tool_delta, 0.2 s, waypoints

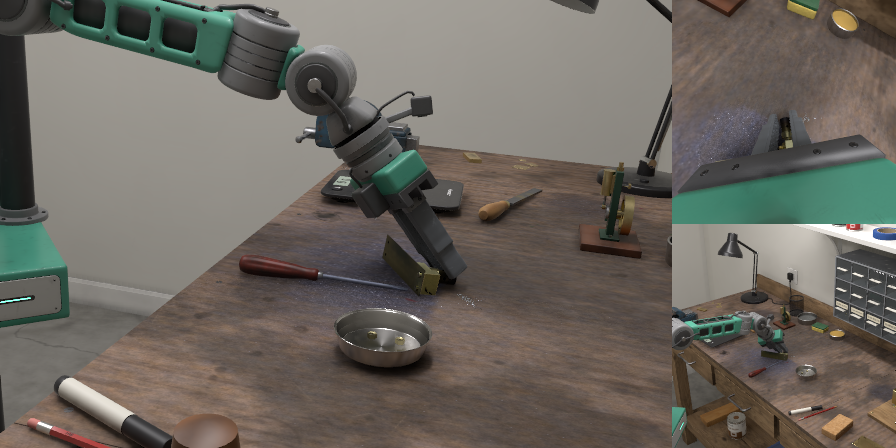R 150 314 846, 61 79 -8, 32 -33 -89, 20. Camera 338, 2 31 95, 100 -6 0

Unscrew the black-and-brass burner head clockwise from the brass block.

R499503500516500514511
